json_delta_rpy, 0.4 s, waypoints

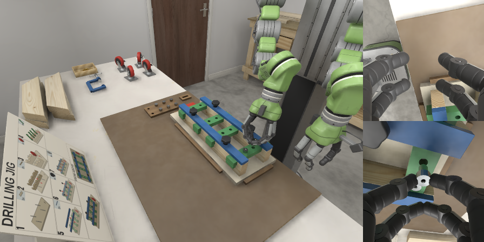R 522 203 994, 33 10 -94, -31 95 -1, 10, tips 19 -13 145, 18 14 145, -18 5 142, -18 -5 142. L 456 363 1011, 0 0 -100, 98 -20 0, 33, tips 19 24 147, 18 -25 147, -18 -24 147, -18 24 147. Base. Camera 997 521 1481, -40 -68 -61, -85 52 -1

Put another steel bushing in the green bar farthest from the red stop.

{"right": {"position": {"x": -1.1, "y": 1.7, "z": -5.3}, "rotation": {"roll": 0.6, "pitch": 0.1, "yaw": 0.1}, "grip": 0.00, "thumb": {"thumb_x": -0.1, "thumb_y": 29.0, "thumb_z": -17.5}, "index": {"index_x": 0.0, "index_y": -40.1, "index_z": -26.0}, "middle": {"middle_x": 0.0, "middle_y": -30.2, "middle_z": -21.7}, "ring": {"ring_x": 0.0, "ring_y": 30.2, "ring_z": -21.7}}, "left": {"position": {"x": 0.2, "y": -0.9, "z": 0.2}, "thumb": {"thumb_x": -0.4, "thumb_y": 0.4, "thumb_z": -0.3}, "index": {"index_x": 0.0, "index_y": 0.3, "index_z": 0.0}, "middle": {"middle_x": 0.0, "middle_y": -0.4, "middle_z": -0.7}, "ring": {"ring_x": 0.0, "ring_y": 0.5, "ring_z": -0.3}}, "base": {"forward": 0.1, "left": 0.1, "turn_left": 0.0}}
